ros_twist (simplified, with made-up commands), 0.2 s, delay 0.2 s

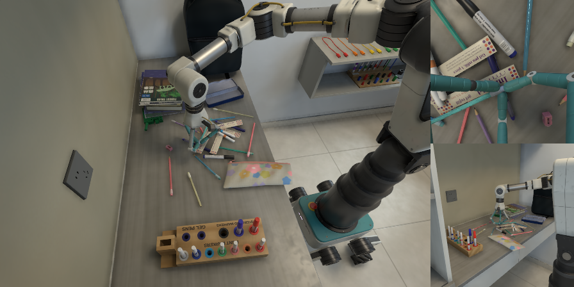R 584 -276 5, 2 3 -100, 100 0 2, 7, tips 0 -11 166, 8 5 166, -8 5 167. Base. Camera 622 250 697, -12 -60 -79, -97 23 -3

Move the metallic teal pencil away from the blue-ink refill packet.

twist: {linear: {x: 0.018, y: -0.095, z: 0.000}, angular: {x: -0.04, y: 0.01, z: 0.00}}
gripper: {position: 0.000}
thumb: {thumb_x: 0.000, thumb_y: 0.000, thumb_z: 0.000}
index: {index_x: 0.000, index_y: 0.000, index_z: 0.000}
middle: {middle_x: 0.000, middle_y: 0.000, middle_z: 0.000}
cmd_vel: {linear: {x: 0.000, y: 0.000}, angular: {z: 0.00}}
